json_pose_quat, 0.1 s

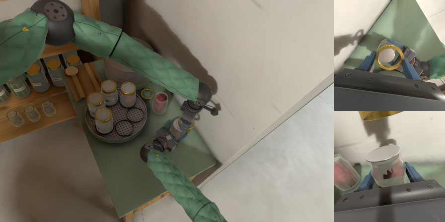R 896 -53 882, 98 -10 -17, -10 -99 0, 76. L 884 -75 1001, 0 0 -100, -99 -15 0, 71. Base. Camera 374 -191 1811, 51 22 -83, 61 -78 16
{"right": {"position": [0.896, -0.053, 0.882], "rotation": [0.034, 0.765, -0.038, 0.642], "gripper": 0.076}, "left": {"position": [0.884, -0.075, 1.001], "rotation": [0.000, -0.758, 0.652, -0.003], "gripper": 0.071}, "base": [0.000, 0.000, 0.000]}

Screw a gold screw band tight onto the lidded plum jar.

{"right": {"position": [0.896, -0.053, 0.883], "rotation": [0.033, 0.764, -0.039, 0.643], "gripper": 0.066}, "left": {"position": [0.889, -0.051, 0.996], "rotation": [-0.001, -0.768, 0.640, -0.001], "gripper": 0.061}}
